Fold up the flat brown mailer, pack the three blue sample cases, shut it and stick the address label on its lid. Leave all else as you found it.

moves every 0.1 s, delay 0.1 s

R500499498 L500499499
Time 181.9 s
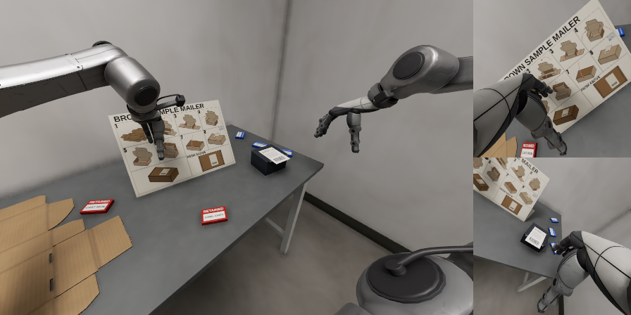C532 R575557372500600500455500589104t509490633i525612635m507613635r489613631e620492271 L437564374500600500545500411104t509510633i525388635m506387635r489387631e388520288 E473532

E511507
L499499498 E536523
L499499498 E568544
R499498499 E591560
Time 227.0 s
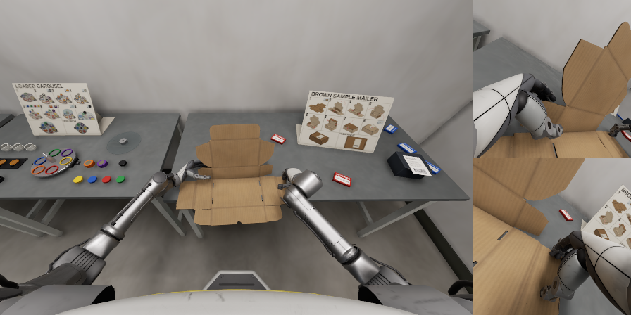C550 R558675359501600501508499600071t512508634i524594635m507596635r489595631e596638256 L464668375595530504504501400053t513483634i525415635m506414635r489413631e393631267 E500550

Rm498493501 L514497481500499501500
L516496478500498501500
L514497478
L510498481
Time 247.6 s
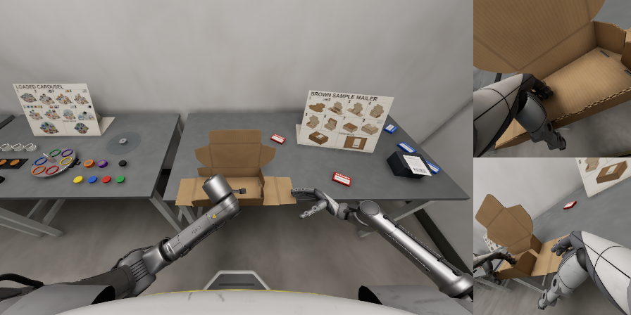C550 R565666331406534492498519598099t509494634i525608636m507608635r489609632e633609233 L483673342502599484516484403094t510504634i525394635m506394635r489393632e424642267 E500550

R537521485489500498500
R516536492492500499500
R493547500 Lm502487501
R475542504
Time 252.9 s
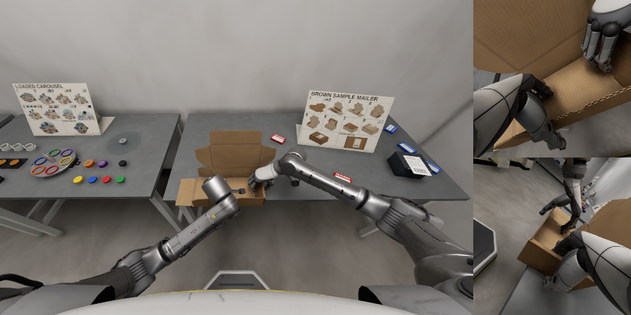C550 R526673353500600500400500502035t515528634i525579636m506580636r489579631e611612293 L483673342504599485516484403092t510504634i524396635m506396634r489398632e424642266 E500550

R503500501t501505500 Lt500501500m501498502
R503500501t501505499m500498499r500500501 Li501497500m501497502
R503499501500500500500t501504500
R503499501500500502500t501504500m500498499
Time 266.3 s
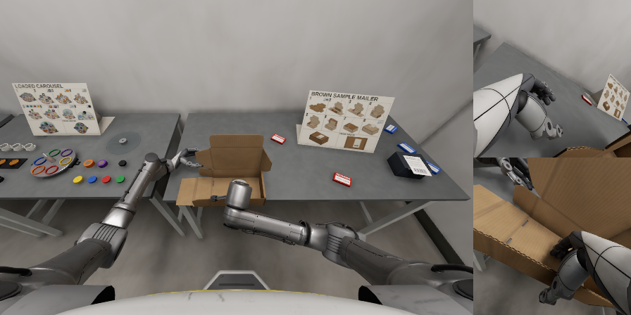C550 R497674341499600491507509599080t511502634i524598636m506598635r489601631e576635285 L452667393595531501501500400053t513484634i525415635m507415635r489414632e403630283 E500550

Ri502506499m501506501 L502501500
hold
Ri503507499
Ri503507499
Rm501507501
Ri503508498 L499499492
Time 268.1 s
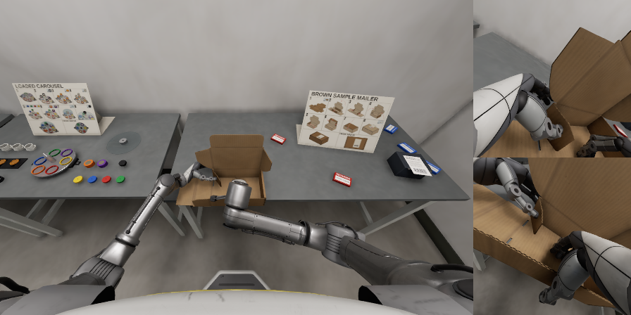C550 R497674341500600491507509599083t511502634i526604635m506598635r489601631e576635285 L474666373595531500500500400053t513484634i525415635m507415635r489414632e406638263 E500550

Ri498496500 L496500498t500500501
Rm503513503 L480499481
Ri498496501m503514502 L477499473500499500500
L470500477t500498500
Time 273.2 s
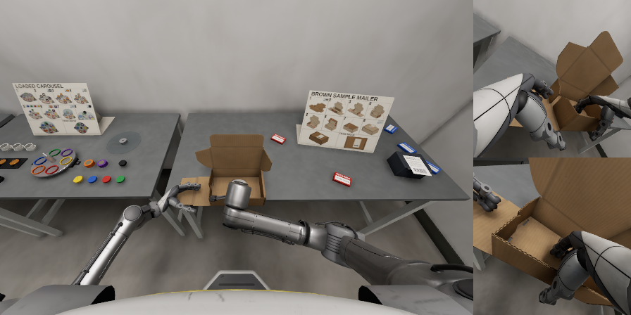C550 R497674341500600491507509599082t511502634i525599635m507600635r489601631e576635285 L451666337595531500501497400097t509506634i525392636m507393636r489392632e391633228 E500550

Rm502516501 L443499477487501502500
Ri500501500 L444499477486501502500
L444498477486501503500
L451506480487501503500
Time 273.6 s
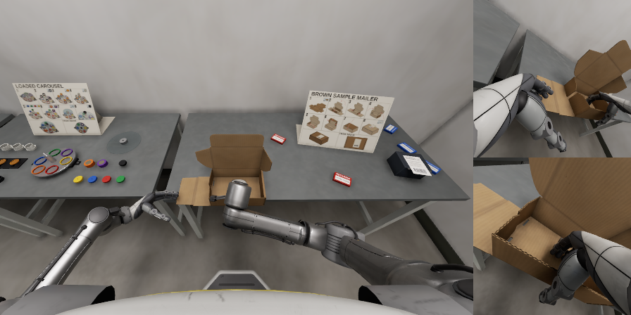C550 R497674341500600491507509599082t511502634i525600635m506600635r489601631e576635285 L427665328594534494501479402099t509506634i525392636m507391636r489391632e377622222 E500550

Rm502515501 L464521485489501502500
L485537492493501501500
Ri501501500 L507547500497500501500
L525541504499500501500
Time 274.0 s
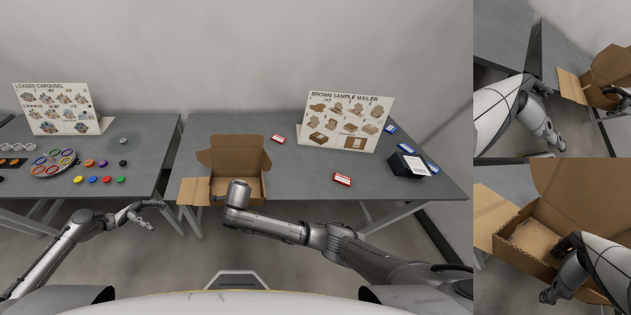C550 R498674341500600491507509599083t511502634i525600636m506601635r489601631e576635285 L415675322593534488501466406099t509506634i525392636m507391636r489391632e372617222 E500550

L535525504
L539510503
L539502502
Rm502514502 L531499502
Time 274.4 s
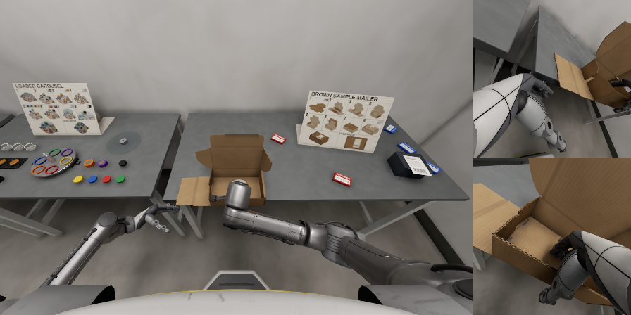C550 R497674341500600491507509599082t511502634i525600636m507601635r489601631e576635285 L429685323593535488501466406099t509506634i525392636m507391636r489391632e379624225 E500550

L516498501
hold
hold
hold
L501484505503503502500t500497500i500503500m500503500r500502499
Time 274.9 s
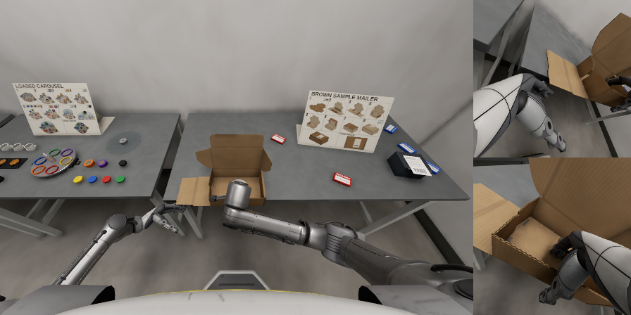C550 R497674341500600491507509599082t511502634i525600636m506600635r489601631e576635285 L435684323593535488501466406099t509506634i525392636m507391636r489391632e381626224 E500550

L502468510506507503500t501494500i500506500m500506500r500506499
L503460514509510505500t501491500i500509500m501508500r500508500
Ri499500500 L505460517512512505500t502491500i500509500m502505499r500509500
L506465520515514506500t502490500i500510500m502503499r500510500
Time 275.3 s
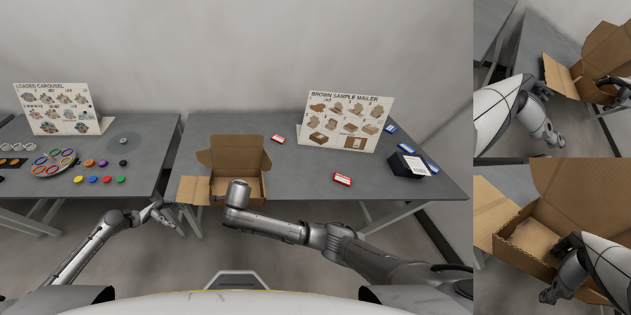C549 R497674341500600491507509599083t511502634i525601636m506601635r489601631e576635286 L435675325590539484495471404081t510500634i525399636m504406637r489397631e377623226 E500550

L508474516516516507500t502490500i500510500m500509500r500510500
Rm502514501 L510478514517517508500t502490500i500510500m500510500r500511500
L512479514517517508500t502490500i501509500m500510500r500511500
L513481515516516508500t502490500i501505500r500511500
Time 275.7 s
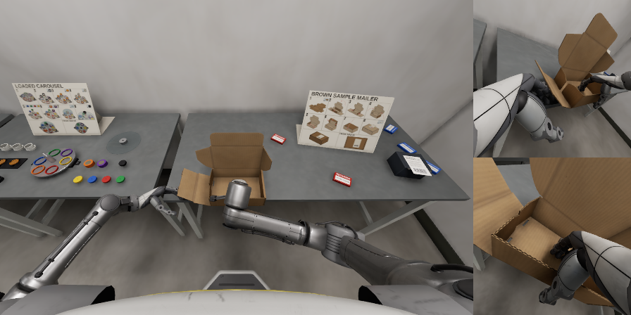C550 R497674341500600491507509599082t511502634i525600636m506600636r489601631e576635285 L438664331581553476477492403059t512487634i524413636m506412636r489410631e373620234 E500550

Rm502515501 L514484515516516507500t501492500i501505500m500506500r500505500
L515486516516516507500t500498500i500504500m500505500r500504500
L516487516516516508500t500501500i500502500m500501500
L516488516516516508500t500495499i500503499m500503499
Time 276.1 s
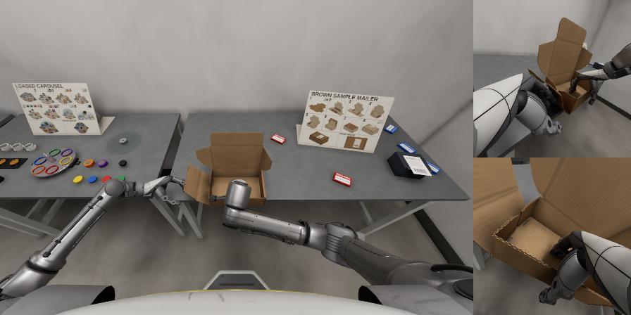C550 R497674341500600491507509599082t511502634i524600636m506600635r489601631e576635285 L442657337569567472455510411040t514478634i525422636m506421636r489420631e372620246 E500550

L516489515516516508500t500498500i500499500m500501500
Ri500499500 L516490513516515507500m500501500
L515491512516515507500
L515493512516516508500i501497500
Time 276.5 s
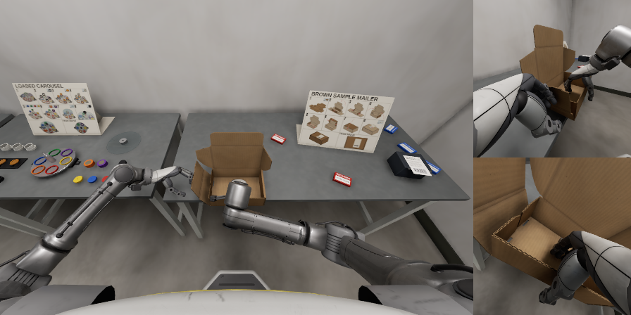C550 R497674341500600491507509599082t511502634i524600636m506600635r489601631e576635285 L448653343554580475435522428037t514476634i524424635m506422636r489421631e373619257 E500550

Ri501499500m502516501 L515493512516516508500
L516494510516516508500
L517494509516516507500i500498500
L520495508516516507500
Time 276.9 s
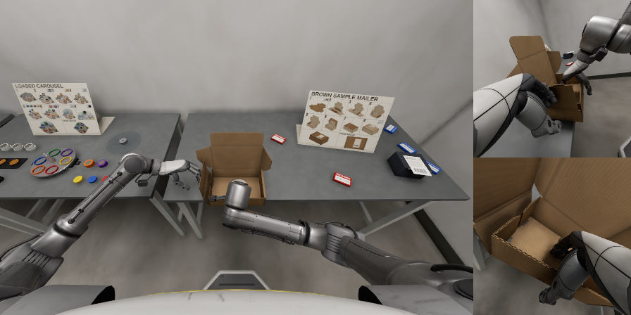C550 R497674341500600491507509599082t511502634i525600635m506600635r489601631e576635285 L453651347540590484418528451038t514476634i525422635m506422636r489421631e375617267 E500550

L522497507516516506500
L526500505516516504500
Ri500501500 L529505504515516502500i500501500
Rm502517501 L529518502510511499500m501498500
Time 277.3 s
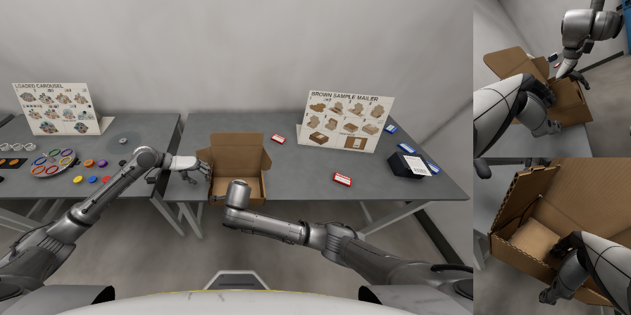C550 R497674341500600491507509599082t511502634i525599635m506600635r489601631e576635285 L461650351530595498407529478038t514476634i525421635m506424635r489421631e378617275 E500550

L526531501504507499500
Ri499500500 L517537501500504507500i500498501
L509535502499503517500
L502534502498503522500
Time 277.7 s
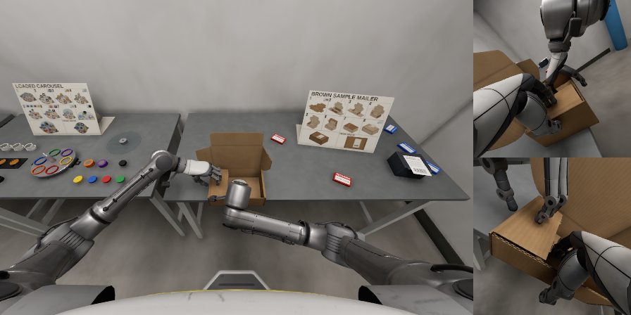C550 R497674341500600491507509599082t511502634i525600635m506600635r489601631e576635285 L471660352528596503404528492038t514476634i525422635m507423635r489421631e386621280 E500550

Rm503516501 L498533501498503522500m499501501
L497521501499502515500
L498508500i500501500
hold
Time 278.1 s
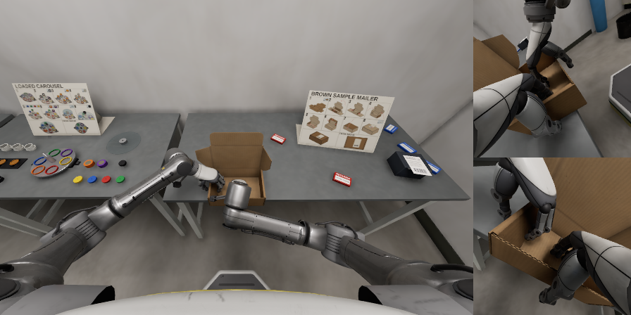C550 R497674341500600491507509599082t511502634i525600635m507600635r489601631e575635285 L470672352501600500400501496039t514476634i525421636m506421636r489421631e390620287 E500550

Rm502517501
Lt500498500i500502499m500502499r500502500
Lt501495500r500505500
L498500500i500501500r500501500
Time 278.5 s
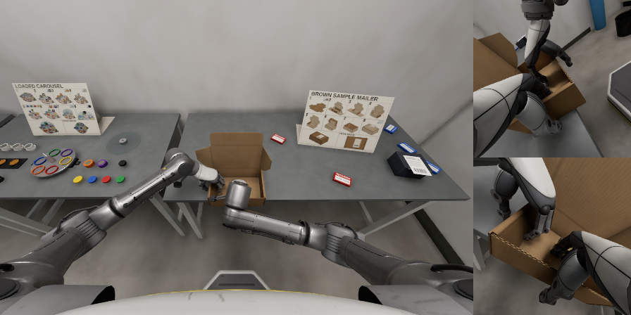C550 R497674341500600491507509599082t511502634i525600635m507600635r489601631e576635285 L469672352500600500400500496037t514474634i525422635m506421636r489422631e390620287 E500550

L497500501t501496500i500499500m500501500r500499500
L496500501t501496500
L496500501i500501500m500501500
Ri501500500 L496500501t501497500i500501500
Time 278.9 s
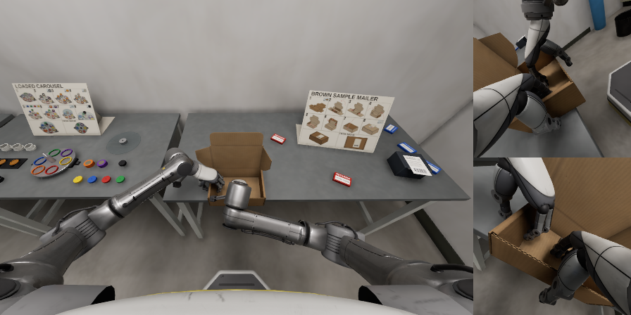C550 R497674341500600491507509599082t511502634i525600635m507600635r489601631e575635285 L469672352500600500400500496034t515470634i525419635m506419636r489420632e390620287 E500550

L496500501t500497500i500501500m500502499r500501500
L496499501
L496498501500499498500t500498500m500502499
Rm501517501 L496498501500499497500t500497500m500502499
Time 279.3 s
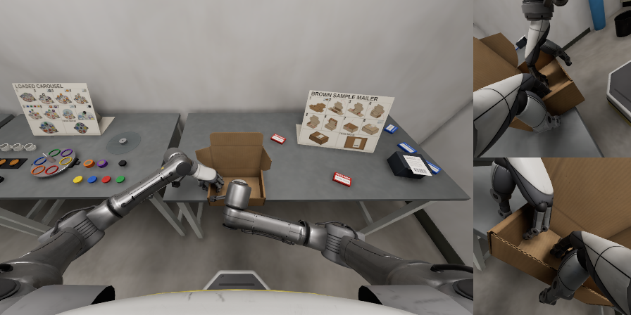C550 R497674341500600491507509599082t511502634i525600635m507600635r489601631e575635285 L468672352500600500400500496032t516466634i525418636m506417636r489418632e389620287 E500550

L496497501500500497500m500502499r500502499
L496496501500500497500t500498500i499502499m500501499r500502499
Ri499500500 L497496501501499496500t500498500
L497496500501499496500t500498500i500501500m500501500r500501500
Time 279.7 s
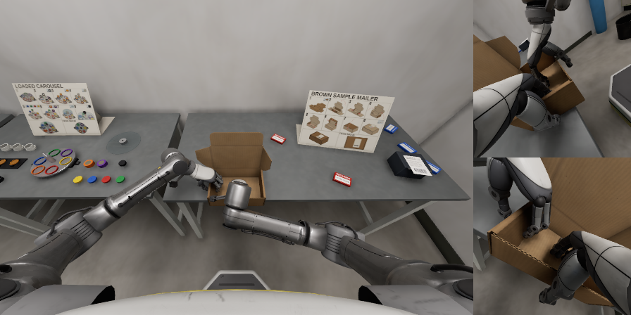C550 R497674341500600491507509599082t511502634i525600635m507600635r489601631e575635285 L467671352505600500400505496031t516464634i525417635m506416636r489417632e388619286 E500550

L497497500500500496500t500498500i500500501
L497497501500500496500t500498500i500501500m500501500
Lt500498500i500501499
Lt500498500
